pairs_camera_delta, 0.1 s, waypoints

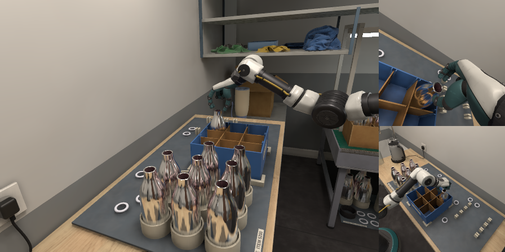R 127 -83 987, -7 89 44, -84 -29 46, 45, tips 15 17 124, 24 77 125, 7 77 125, -10 40 66, -21 39 59. Base. Camera 1409, -5 -93 -36

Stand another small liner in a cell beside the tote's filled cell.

position x=-30 y=-1 z=-60 rotation rx=-0.6 ry=+0.1 rz=+0.2 grip=-1 thumb thumb_x=+0 thumb_y=+0 thumb_z=+0 index index_x=+0 index_y=-1 index_z=+0 middle middle_x=+0 middle_y=+0 middle_z=+0 ring ring_x=+0 ring_y=-1 ring_z=+0 little little_x=+0 little_y=+0 little_z=+0 | base forward=+0 left=+1 turn_left=+0.0
